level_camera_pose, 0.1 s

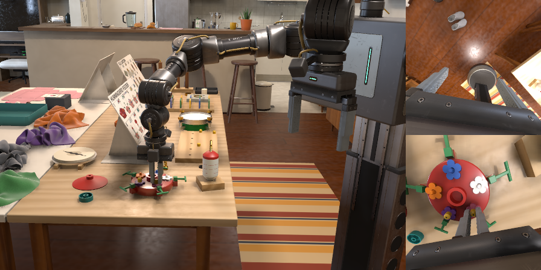R -142 542 1206, 0 100 0, 99 0 -11, 13. L 215 228 718, 0 100 0, -52 0 85, 110. Base. Camera 597, 0 31 95, 100 -2 0
R465636552500600500599500489013 L554557429500600500448500585110 B500500500

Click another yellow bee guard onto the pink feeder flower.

R465635551500600500599500489000
